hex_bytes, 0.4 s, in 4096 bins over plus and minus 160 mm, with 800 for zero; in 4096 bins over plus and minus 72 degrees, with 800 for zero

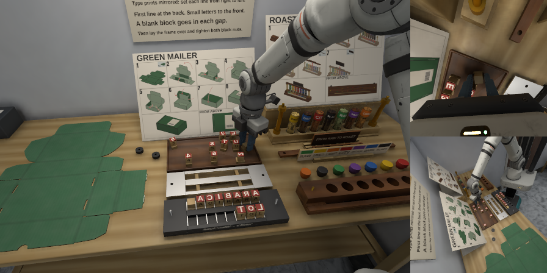R 130 487 553, 0 100 0, 54 0 -84, 27. Base. Camera 521, -1 63 77, 100 1 0

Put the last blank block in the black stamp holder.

802801806800800800FFF800800800
